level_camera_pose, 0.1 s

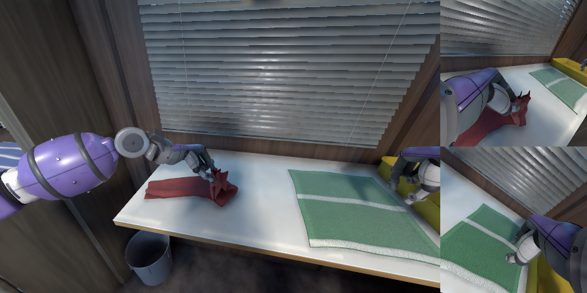R 388 257 253, 0 100 -1, 20 1 98, 14, tips 15 26 125, 15 67 126, 7 44 74, -10 40 66. L -19 298 354, 65 69 -31, -44 1 -90, 0, tips 14 -35 125, 16 -53 126, 7 -43 73, -10 -40 64. Base. Head 12 30. Camera 1230, 0 50 87, 100 0 0
R597564313500600499520501598014t500500500i500500500m500500500r500500500 L495574339565569469456501410000t500500500i500500500m500500500r500500500 B500500500 E500500

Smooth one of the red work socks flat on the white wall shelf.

Rm500500499 L491579342575557468461500408000t501498499i500502500m500500499
